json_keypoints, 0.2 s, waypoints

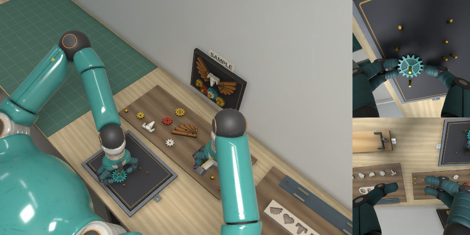R 422 -304 250, 0 -1 -100, 0 100 -1, 50, tips 0 -34 131, 12 33 132, -12 33 132. L 303 -15 21, 0 -1 -100, 95 -32 1, 48, tips 0 33 130, 12 -32 131, -12 -32 131. Base. Camera 11 -517 1074, 46 41 -79, 71 -71 4
{"right": {"points": [422.6, -303.4, 370.2, 422.2, -339.4, 250.5, 422.2, -269.4, 249.9], "thumb": [0.0, -34.1, 130.8], "index": [11.5, 33.0, 131.6], "middle": [-11.5, 33.0, 131.6]}, "left": {"points": [302.7, -14.2, 141.1, 335.5, -25.7, 21.3, 271.1, -4.3, 20.9], "thumb": [0.0, 33.2, 130.1], "index": [11.5, -31.7, 130.7], "middle": [-11.5, -31.7, 130.8]}, "base": [0.0, 0.0, 0.000]}

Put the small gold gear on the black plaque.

{"right": {"points": [422.6, -303.4, 370.2, 422.2, -339.5, 250.5, 422.2, -269.3, 249.9], "thumb": [0.0, -34.4, 131.1], "index": [11.5, 33.4, 131.8], "middle": [-11.5, 33.4, 131.8]}, "left": {"points": [303.7, -14.3, 142.1, 337.0, -26.0, 22.4, 271.6, -4.2, 21.9], "thumb": [0.0, 33.9, 130.1], "index": [11.5, -32.7, 130.8], "middle": [-11.5, -32.6, 130.8]}, "base": [-0.2, -0.2, 0.000]}
